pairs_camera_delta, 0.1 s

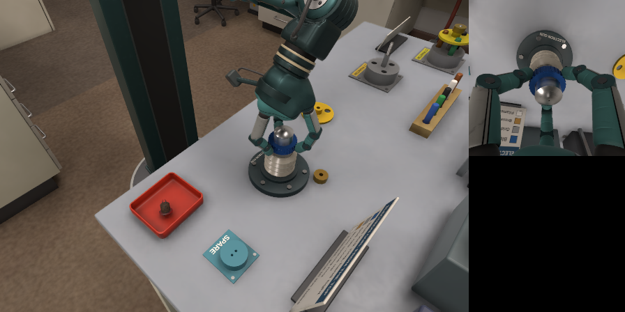R 90 -29 587, 8 64 77, 82 -47 31, 48, tips 0 -31 152, 29 16 152, -28 16 153. Base. Camera 516, -2 -67 -74

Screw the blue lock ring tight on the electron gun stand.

position x=+1 y=-1 z=-1 rotation rx=+0.9 ry=+18.7 rz=+21.0 grip=-15 thumb thumb_x=+0 thumb_y=+17 thumb_z=-6 index index_x=-20 index_y=-11 index_z=-8 middle middle_x=+20 middle_y=-12 middle_z=-9 | base forward=+0 left=+0 turn_left=+0.0
